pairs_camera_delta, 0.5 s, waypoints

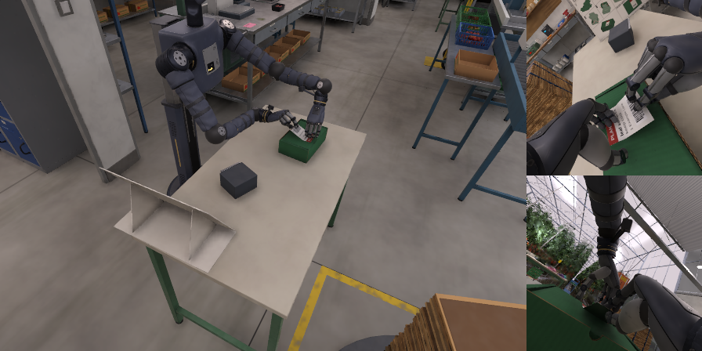R 157 -243 1473, 73 68 -1, 43 -48 -77, 2, tips 15 36 125, 23 50 126, 6 54 125, -10 43 56, -22 42 51. L 233 -220 1478, 0 65 76, 37 -70 61, 49, tips 15 -14 124, 21 -78 125, 4 -78 124, -12 -80 122, -28 -82 109. Base. Camera 1721, 4 -74 -68

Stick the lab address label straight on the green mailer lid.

R: position x=+0 y=-2 z=-2 rotation rx=+0.0 ry=-0.1 rz=+0.0 grip=+28 thumb thumb_x=+0 thumb_y=-15 thumb_z=-1 index index_x=+0 index_y=+16 index_z=+1 middle middle_x=+0 middle_y=+11 middle_z=+0 ring ring_x=+0 ring_y=-2 ring_z=+7 little little_x=+1 little_y=-3 little_z=+7 | L: position x=+0 y=+5 z=+6 rotation rx=+1.0 ry=-0.1 rz=-0.1 grip=+6 thumb thumb_x=+0 thumb_y=+1 thumb_z=+0 index index_x=+0 index_y=-7 index_z=+1 middle middle_x=+0 middle_y=-6 middle_z=+2 ring ring_x=+0 ring_y=-1 ring_z=+0 little little_x=+0 little_y=+0 little_z=+0 | base forward=+0 left=+0 turn_left=+0.0
